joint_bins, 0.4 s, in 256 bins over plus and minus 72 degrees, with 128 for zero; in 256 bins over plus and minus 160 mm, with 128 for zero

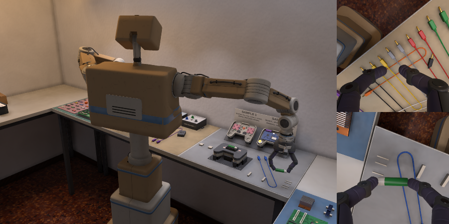R joints 62 109 -93 83 -61 12 -27, 101 -693 83, 0 -1 -100, -7 100 -1, 45, tips 0 -31 146, 0 30 146. L joints 110 50 -118 125 -73 4 23, 316 315 141, 0 0 -100, 75 66 0, 18, tips 0 18 146, 0 -17 146. Torso joints 582. Base. Camera -1163 -710 793, 85 39 -35, 42 -91 0

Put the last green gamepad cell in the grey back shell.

120 129 141 157 126 118 90 62 128 128 128 128 128 128 128 128 128 128 128 128 128 37 128 128 128 128 128 128 128 128 128 128
